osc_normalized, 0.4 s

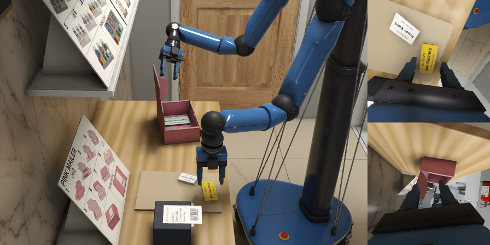R 568 -195 144, 21 79 -57, -93 -3 -37, 50. L 511 426 60, -1 -1 -100, -100 9 0, 61. Base. Camera 795 1629 1061, -13 -83 -53, -99 15 1

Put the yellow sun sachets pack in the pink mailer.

[0.000, 0.000, 0.000, 0.000, 0.000, 0.000, -0.05, -0.004, 0.032, -0.030, -0.002, -0.001, 0.027, -0.30, 0.000, 0.000, 0.000]
